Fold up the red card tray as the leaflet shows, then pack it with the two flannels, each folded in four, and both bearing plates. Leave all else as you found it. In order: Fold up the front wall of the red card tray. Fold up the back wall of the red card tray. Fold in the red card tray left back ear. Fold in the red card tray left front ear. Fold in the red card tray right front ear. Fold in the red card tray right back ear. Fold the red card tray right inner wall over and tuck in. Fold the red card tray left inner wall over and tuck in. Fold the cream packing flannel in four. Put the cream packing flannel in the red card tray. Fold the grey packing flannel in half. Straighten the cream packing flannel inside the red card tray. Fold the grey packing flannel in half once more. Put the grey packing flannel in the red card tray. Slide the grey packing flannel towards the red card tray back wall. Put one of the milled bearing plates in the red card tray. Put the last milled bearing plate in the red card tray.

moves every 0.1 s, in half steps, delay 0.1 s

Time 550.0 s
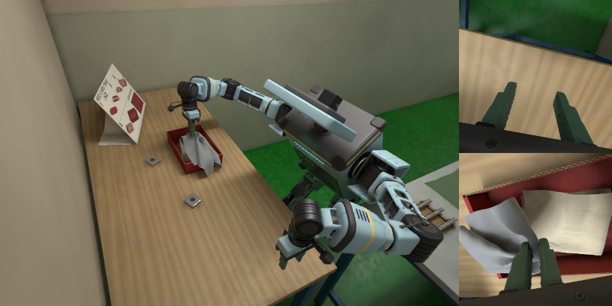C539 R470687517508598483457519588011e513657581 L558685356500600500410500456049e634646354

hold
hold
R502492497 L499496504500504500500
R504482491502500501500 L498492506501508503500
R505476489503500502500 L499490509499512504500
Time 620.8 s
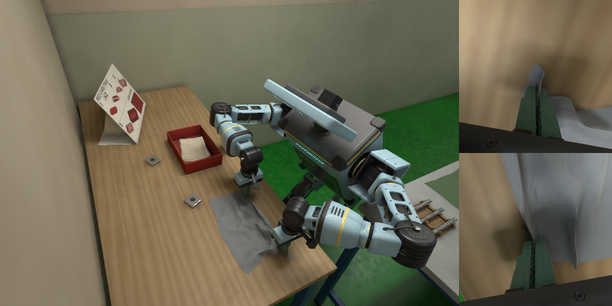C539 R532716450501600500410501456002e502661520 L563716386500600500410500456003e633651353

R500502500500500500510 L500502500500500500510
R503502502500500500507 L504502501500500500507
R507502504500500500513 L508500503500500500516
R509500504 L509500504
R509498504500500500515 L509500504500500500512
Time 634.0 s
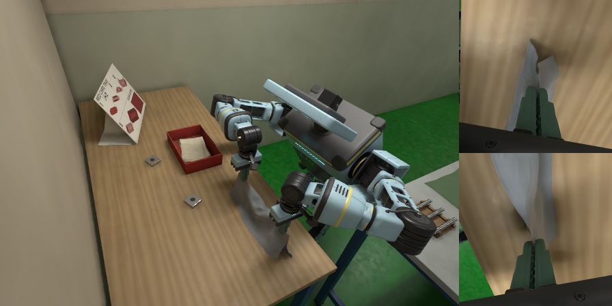C539 R527689450500600500410500456002e504648521 L558689388500600500410500456002e628640357

R460458481 L460458476
R452472478 L454472472
R452486478502500501500e509480487 L453488474
R452494478e510474488 L454496475
R455496478e508486488 L456498476
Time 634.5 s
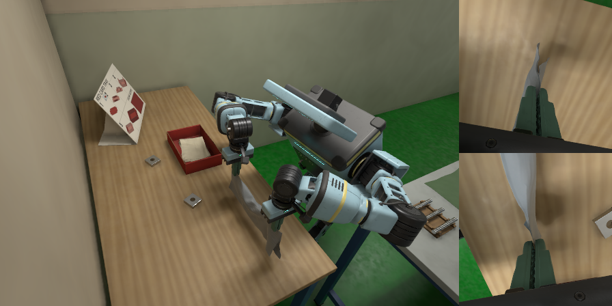C539 R517681446501600501410501456002e506644518 L548681383501600500410501456002e621638360

R458500480e505496484 L458500477
R460500481 L458500480
R463498480 L462500482
R464500481 L466500482
R469500485 L469500485
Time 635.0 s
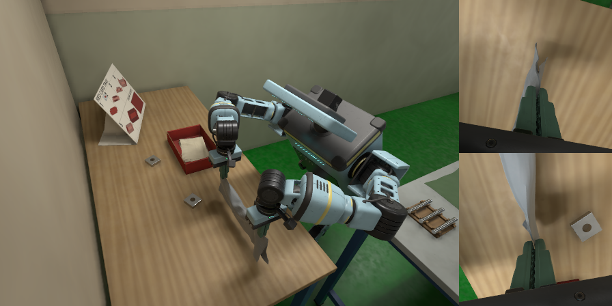C539 R505680440501600501410501456002e508643513 L536680376501600500410501456002e610639366

R474500488 L473500487
R481500490 L479500488
R485502490 L486500493
R492500495 L493500496
hold
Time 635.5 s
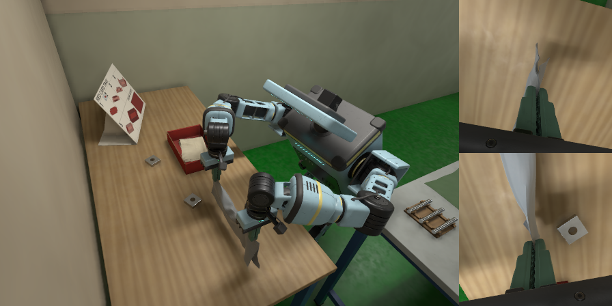C539 R499680437500600501410501456002e509643510 L530680374501600500410501456002e606640369

L500500500
hold
hold
hold
hold
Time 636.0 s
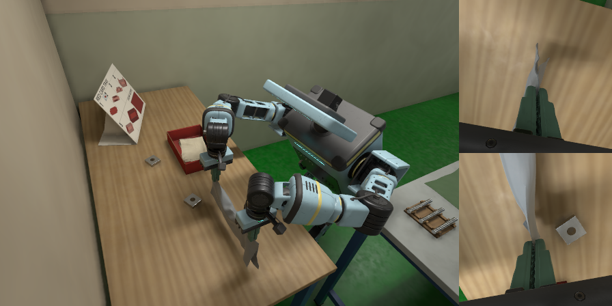C539 R499680437500600501410501456002e509643510 L530680373500600500410500456002e606640369

hold
hold
hold
hold
hold
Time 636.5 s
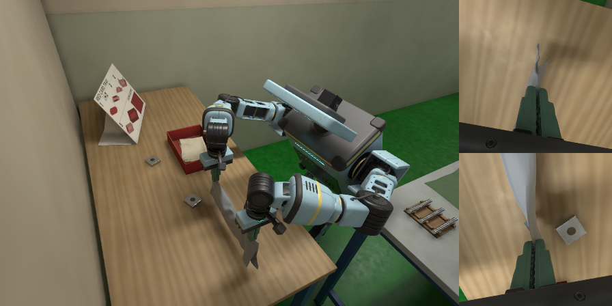C539 R499680437500600501410501456002e509643510 L530680373500600500410500456002e606640369

hold
hold
hold
hold
R500502500
R499510502 L500508500
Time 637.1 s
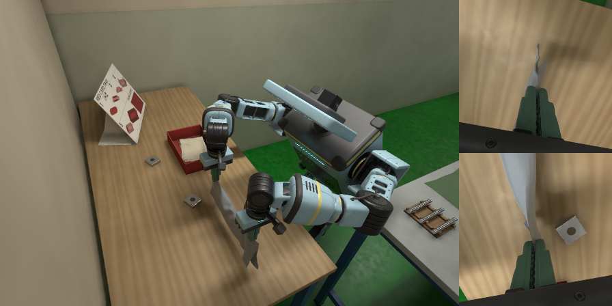C539 R499680437500600501410501456002e509644510 L530680373500600500410500456002e606640369

R498518503497502501500 L500518500500498500500
R499522504 L503524499
R503524507 L504526501
R507524507 L506526502
R509524508 L509524504e513500492
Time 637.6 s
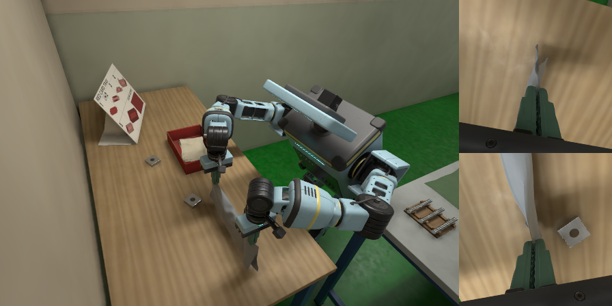C539 R499686438500600500410500456002e507646512 L531686373500600500411500455002e607642367

R516522513 L517520507e520502487
R525520516 L526518512e525504483
R529516517 L532518514
R529514517e495500523 L531514515499500502500
R526514515498500503500 L527512513499500504500
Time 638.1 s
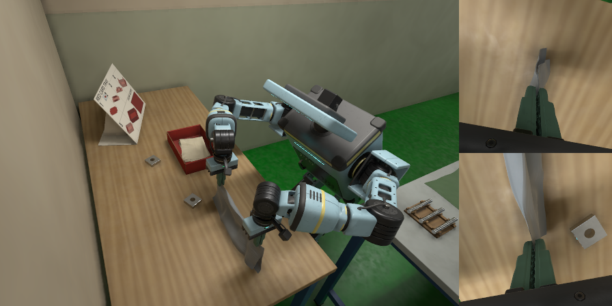C539 R505691441500600500410499456002e505649516 L537691376500600500411500455002e612643363

R524512514497500505500 L526510512498500506500
R523510513496500507500 L524510511496500507500
R521508512496500507500 L519508510495500508500
R518506509497498508500 L518506509497500508500
R514504507497500508500 L514504507497500508500
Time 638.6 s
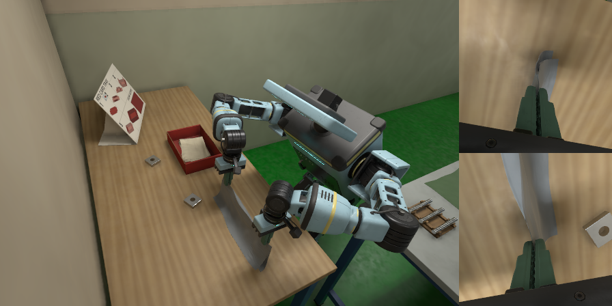C539 R512694445493600496410492456002e504649522 L544694379493600496411492455002e622644358

L508502505
R502500501499500502500
hold
hold
hold
R506504502498500503500 L506506502498500503500
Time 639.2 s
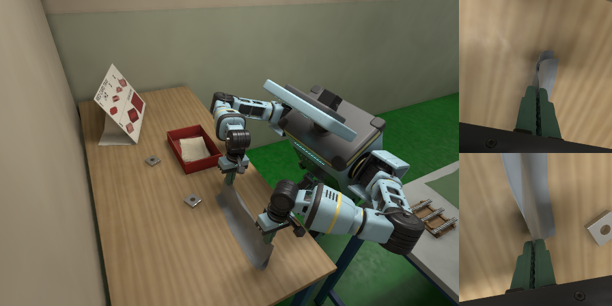C539 R513694446491599495411489457002e504649523 L545694380491599496411490456002e623644358

R513510506497500508500 L511510505495500508500
R516514508495498511500 L514512507495500511500
R518514509494498513500 L517514507494502513500
R519516510493500514500 L521518509493502514500
R521518512493500514500 L522520510492500516500
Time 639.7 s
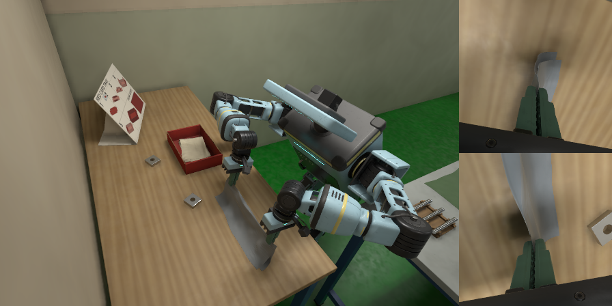C539 R516698447481598491412479457002e503649525 L548697382482598491412479457002e630645355

R523522513492500516500e500494507 L522520510492500516500
R523524513491500518500 L522522510492500516500
R521522512491500518500 L522524510491500518500
R521522512492500516500 L521524512491500518500e532506492
R521524512491500518500 L521524512491500518500e528506494
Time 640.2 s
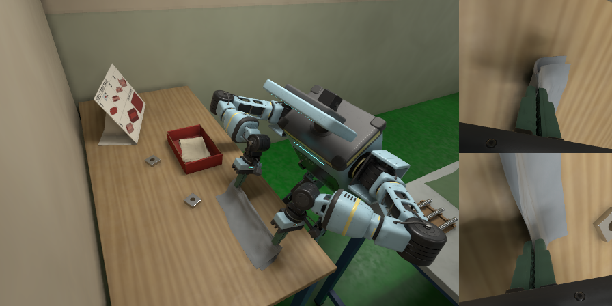C539 R523704450466592483417462459002e503649525 L555704384466592483417462459002e639648352

R519524510492500519500 L519524510491500518500e527516492
R518524509493500517500 L519524508491500518500
R516524508492500516500 L517524507492500516500
R514526507493500514500 L513524509493500514500
R510522507494500513500 L512522508494500513500
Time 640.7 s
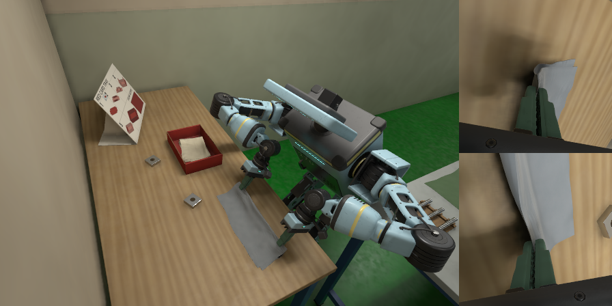C539 R528710453451584476425446463002e504651520 L560710387451584476424446463002e645654350

R508520505495500511500 L509520504495500511500
R507518504496500509500 L508518503496500509500
R506510502 L504510501497500505500
R502502501499500502500
L500500500
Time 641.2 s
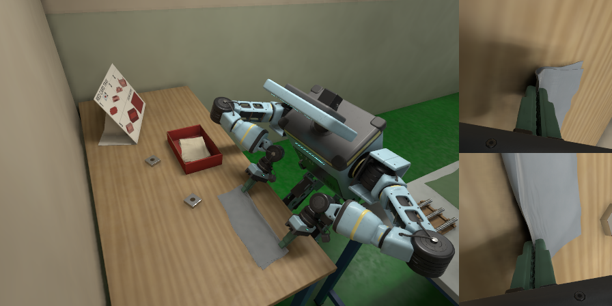C539 R530714454445579473429439465002e504653517 L562715388445579473429439466002e647657350

hold
R500500500500500500513 L500500500500500500513
hold
R500498500 L500498500
L500496500
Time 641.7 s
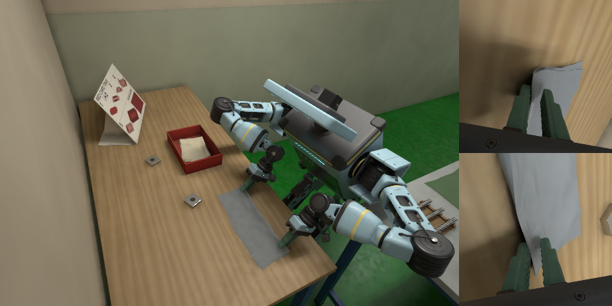C539 R530714454445579473429438465015e504653517 L562715388445579473429439466015e646657350

R500498500
R500498500 L500498500
R502496501 L500498500
R508492503502500494500 L503496502501500498500
R514488507505500489500 L507494504502500497500
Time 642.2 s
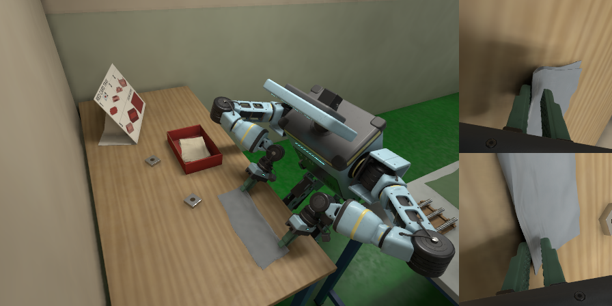C539 R530714454445579473429438465015e504653517 L562714388445579473429439466015e647657350

R513486509507500486500 L508492505503498495500
R511484505508500484500 L510492507504498493500
R508482503509502482500 L508492505503500492500
R507482500509502479503 L507492504503500492500
R507480500510502478500 L505492503505500492500
